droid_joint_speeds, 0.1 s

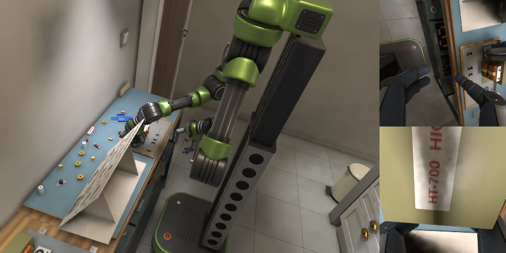R joints -45 9 73 -29 -51 -133, 456 97 40, 1 0 -100, -98 -18 -1, 6, tips 0 -15 129, 12 7 130, -12 8 130. L joints -92 -44 125 -61 -77 -94, 219 100 142, 34 0 -94, 90 -27 33, 43, tips 0 30 145, 12 -30 147, -12 -30 147. Torso joints 832. Base. Camera 135 1051 1021, 6 -78 -62, -95 -23 21

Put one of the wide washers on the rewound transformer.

[0.00, 0.00, 0.00, 0.00, 0.00, 0.00, 1.00, 0.000, 0.000, 0.000, 0.000, 0.000, 0.000, 0.000, 0.000, 0.000, 0.00, 0.00, 0.00, 0.00, 0.00, 0.00, 0.66, 0.000, 0.000, 0.000, 0.000, 0.000, 0.000, 0.000, 0.000, 0.000, 0.000, 0.000, 0.000, 0.00]
